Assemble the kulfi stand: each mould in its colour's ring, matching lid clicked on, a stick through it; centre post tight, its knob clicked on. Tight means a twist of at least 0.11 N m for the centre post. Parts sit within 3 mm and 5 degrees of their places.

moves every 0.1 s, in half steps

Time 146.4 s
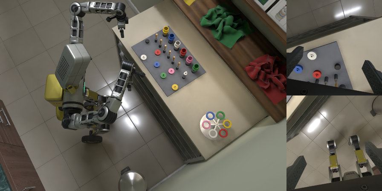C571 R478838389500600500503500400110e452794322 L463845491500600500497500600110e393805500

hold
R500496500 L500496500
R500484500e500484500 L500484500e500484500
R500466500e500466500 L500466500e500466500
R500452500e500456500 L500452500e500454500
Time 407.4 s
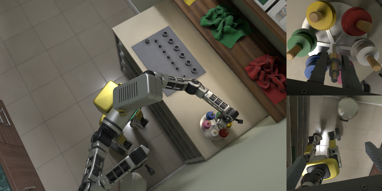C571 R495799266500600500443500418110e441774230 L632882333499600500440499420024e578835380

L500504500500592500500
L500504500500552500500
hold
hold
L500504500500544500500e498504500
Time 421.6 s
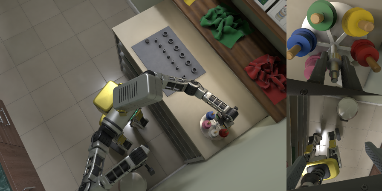C571 R495799266500600500443500418110e441774230 L632883333500600499541500409025e577837379

L500504500500608500500
L500504500502610500500
L500504500502610500500
L500504500500608500500
L500504500500608500500
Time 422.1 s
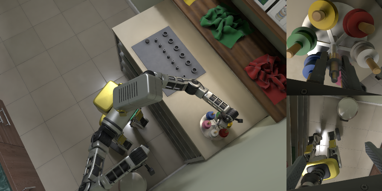C571 R495799266500600500443500418110e441774230 L632883333499600500446499416025e578835380

L500504500502610500500
L500502502502610500500
L500502502500608500500
L500502502500608500500
L500502500502610500500
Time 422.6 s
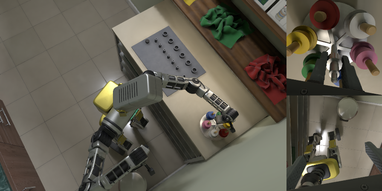C571 R495799266500600500443500418110e441774230 L632883333500600500400500502025e578833381

L500502500502610500500
L500502500500608500500e498502502
L500502502500608500500
L500502500500608500500
L500502500500608500500
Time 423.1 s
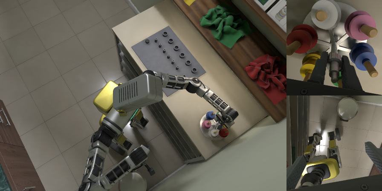C571 R495799266500600500443500418110e441774230 L632883333500600500448500585025e578832381

L500502500500608500500
L500502500500610500500
L500502500500604500500
L500502500500580500500
L500500500500550500511
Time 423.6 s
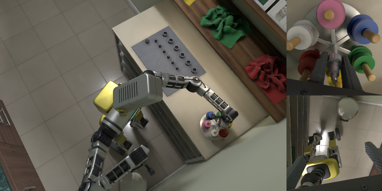C571 R495799266500600500443500418110e441774230 L632883333500600500531500595025e579830382

L500500500500524500500
hold
hold
L500500500500492500500
L500500500500454500500
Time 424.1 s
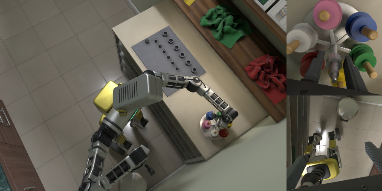C571 R495799266500600500443500418110e441774230 L632883333500600500531500595036e579830382

L500500500500414500500
L500500500500392500500
L500500500500388500500
L500500500500388500500
L500500500500390500500e498512494
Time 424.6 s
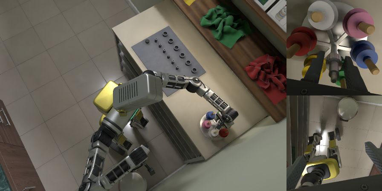C571 R495799266500600500443500418110e441774230 L632883333500600500438500578036e579831382

L500500500500390500500
L500500500500388500500
L500500500500388498500
L500500500500388498500
L500500500500388500500
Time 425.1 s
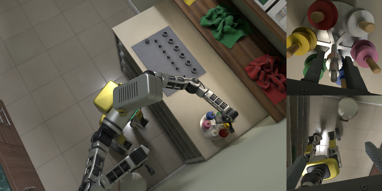C571 R495799266500600500443500418110e441774230 L632883333500600500401500487036e578833381

L500500500500388500500
L500500500500390500500
L500500500500390500500
L500500500500388500500
L500500500500388500500e494514494
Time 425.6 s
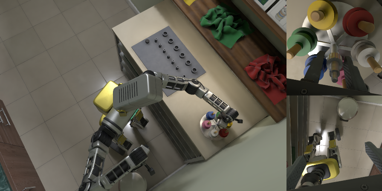C571 R495799266500600500443500418110e441774230 L631883333499600500461500408036e578835380

L500500500500388498500
L500500500500390500500
L500500498500390500500
L500500500500396500500
L500500500500434500500
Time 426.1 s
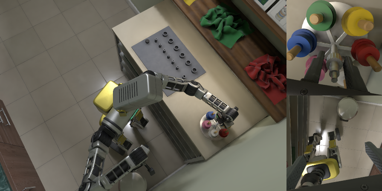C571 R495799266500600500443500418110e441774230 L632883333500600500554500416036e577837379

L500500500500476500500
hold
hold
L500500500500454500500
L500500500500408500500
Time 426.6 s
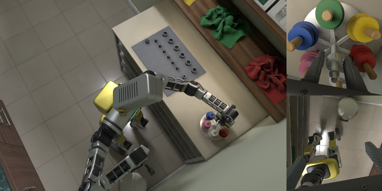C571 R495799266500600500443500418110e441774230 L632883333500600500575500433036e577838378

L500500500500390500500
L500500500500390500500
L500500500500390498500e495516490
L500500500500394500500
L500500500500418500500
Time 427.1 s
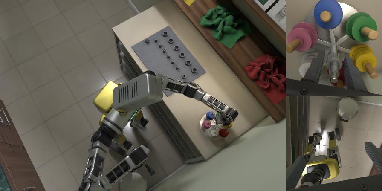C571 R495799266500600500443500418110e441774230 L632883333500600500597500525036e575841376

L500500500500448500500
L500500500500476500500
L500500500500492500500
hold
L500500500500500500476
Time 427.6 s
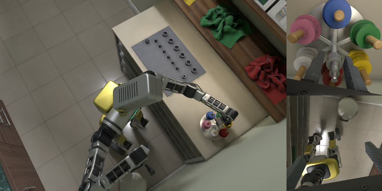C571 R495799266500600500443500418110e441774230 L632883333500600500591500541033e575841376

hold
hold
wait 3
L500504500500516500500
L500508500500536500500
L500508500500568500500
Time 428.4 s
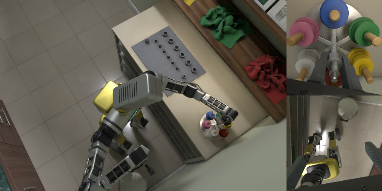C571 R495799266500600500443500418110e441774230 L632883333500600500596500530024e575841376

L500508500500594500500
L500508500500608500500
L500508500500610500500
L500508500500610500500
L500508500500606500500
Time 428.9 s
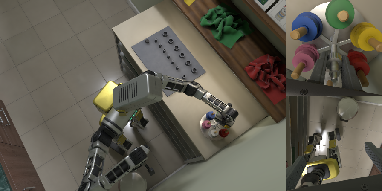C571 R495799266500600500443500418110e441774230 L632883333500600499580500440024e576838378

L500508500500580500500
L502502500500478500500
hold
hold
hold
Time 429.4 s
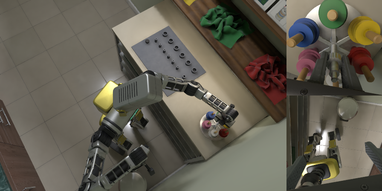C571 R495799266500600500443500418110e441774230 L632883333500600499574500433024e577838379

hold
L502506500500516500500
L502508500502532498500
L502510500502538498500
L502510500500538500500
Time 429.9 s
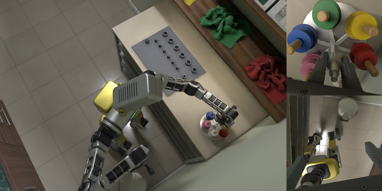C571 R495799266500600500443500418110e441774230 L632883333500600500558500419024e577837379

L502510500500538500500
L502510500500536500500
L502510500500524500500
hold
hold
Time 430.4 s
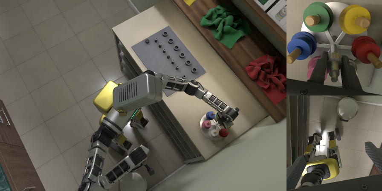C571 R495799266500600500443500418110e441774230 L632883333500600500540500408024e577836379

L502510500500516500500
L502510500500536500500
L502510500500568500500
L502510500500596500500
L502510500500608500500
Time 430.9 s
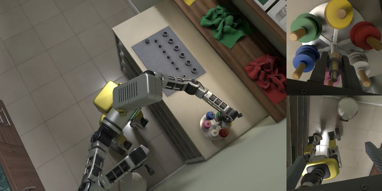C571 R495799266500600500443500418110e441774230 L632883333500600500485500401024e577835380

L502510500500610500500
L502510500500612500500
L502510500500612500500
L502510500502612500500e498502500
L502510500502612500500
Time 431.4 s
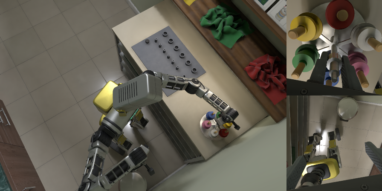C571 R495799266500600500443500418110e441774230 L632883333500600500408500460024e578833380

L502510500500614500500
L502510500500608500500
L502500500500458500500
hold
hold
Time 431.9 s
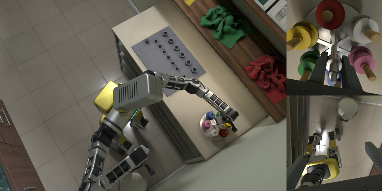C571 R495799266500600500443500418110e441774230 L632883332500600500404500472025e578833380

hold
hold
L500502502500516500500
L500504504500532500500
L500504504502538500500
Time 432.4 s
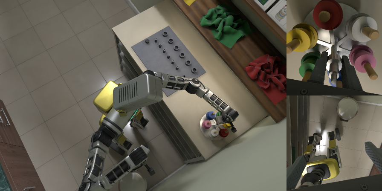C571 R495799266500600500443500418110e441774230 L632883332500600500401500486025e578833381

L500506504502538500500
L502506504500538500500
L502506504500538500500
L502504504502524500500
L502504504502510500500
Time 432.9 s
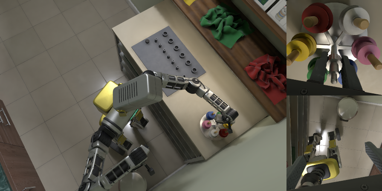C571 R495799266500600500443500418110e441774230 L632883332500600500401500512025e578832381

hold
hold
L502504504500514500500
L502504504500524500500
L502504504502528500500
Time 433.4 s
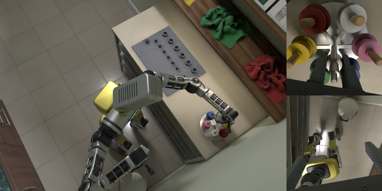C571 R495799266500600500443500418110e441774230 L632883333500600500403500523024e578832381

L502504502502528500500
L502504502500520500500
hold
hold
L500502500
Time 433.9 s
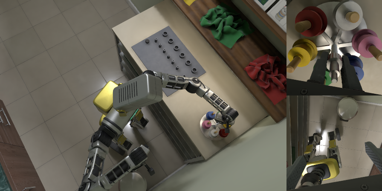C571 R495799266500600500443500418110e441774230 L632883333500600500405500533024e578832381

L500498500500502500512
hold
hold
hold
L500500500500494500500
